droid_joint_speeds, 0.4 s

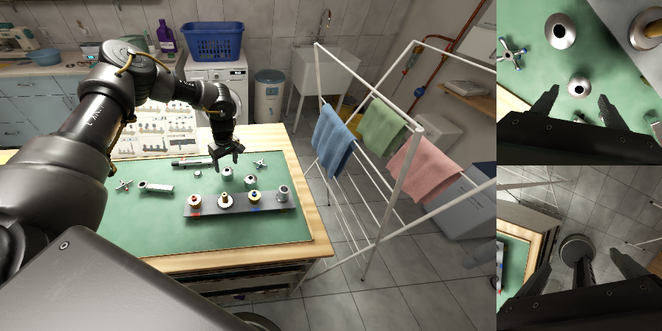R joints 159 38 -144 143 -50 28 -155, 340 -300 326, 0 0 -100, -42 -91 0, 110. L joints 102 33 -131 83 -57 14 -158, 580 343 89, 0 0 -100, -88 48 0, 74. Torso joints 814. Base. Camera 123 34 651, 63 29 -72, 42 -91 0

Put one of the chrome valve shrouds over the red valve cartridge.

[0.00, 0.00, 0.00, 0.00, 0.00, 0.00, 0.00, 0.00, -0.12, -0.03, -0.01, -0.08, 0.07, -0.04, -0.02, 0.33, 0.000, 0.000, 0.000, 0.000]
